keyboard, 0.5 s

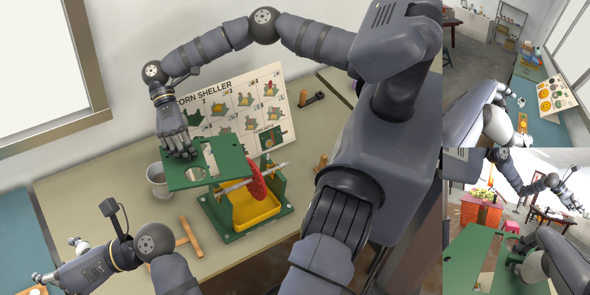R -71 964 815, 40 85 -34, 2 -38 -93, 7, tips 13 36 124, 22 57 125, 4 59 127, -13 52 121, -27 55 110. L -313 852 445, -69 53 49, 58 0 81, 51, tips 15 -2 125, 15 -93 125, 6 -44 74, -10 -40 66, -22 -39 60. Base. Camera 2071, 1 76 65, 100 -1 0

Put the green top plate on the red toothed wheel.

R> d65 f28 w24 i1 q20 x7 thumb 5 0 0 index 0 7 5 ring 2 -8 -5
